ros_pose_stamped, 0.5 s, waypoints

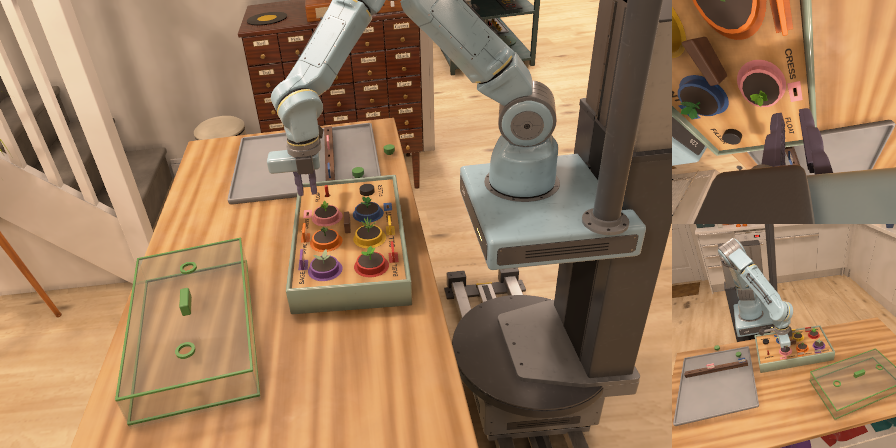R 538 111 118, 0 0 -100, 100 -2 0, 16. Base. Camera 433 1175 760, 5 -82 -57, -99 2 -11
pose: {position: {x: 0.5378, y: 0.1112, z: 0.1180}, orientation: {x: 0.715, y: 0.699, z: -0.001, w: 0.001}}
gripper: {position: 0.0160}
base: {forward: 0.0000, left: 0.0000, turn_left: 0.000}

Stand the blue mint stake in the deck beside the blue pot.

pose: {position: {x: 0.5031, y: -0.0885, z: 0.0916}, orientation: {x: 0.707, y: 0.708, z: 0.001, w: 0.000}}
base: {forward: 0.0000, left: 0.0001, turn_left: 0.000}
